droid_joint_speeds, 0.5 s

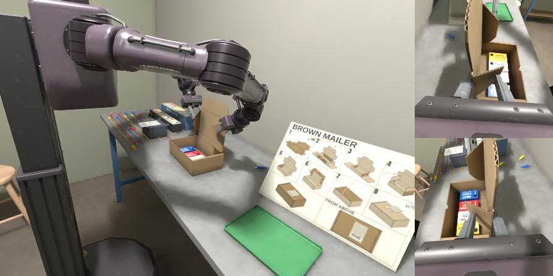R joints 84 49 -103 85 -40 38 47, 537 -104 981, -4 76 -64, 100 2 -4, 33. L joints 84 51 -103 90 -37 34 51, 528 99 983, 0 -77 -64, -100 -2 3, 43. Torso joints 794. Base. Camera 25 -813 1303, 49 79 -38, 86 -50 7

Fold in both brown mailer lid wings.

[0.00, -0.05, 0.01, -0.04, 0.00, 0.00, 0.01, 0.93, 0.00, -0.05, 0.01, -0.05, -0.01, 0.01, 0.01, 0.92, 0.000, 0.000, 0.000, 0.000]
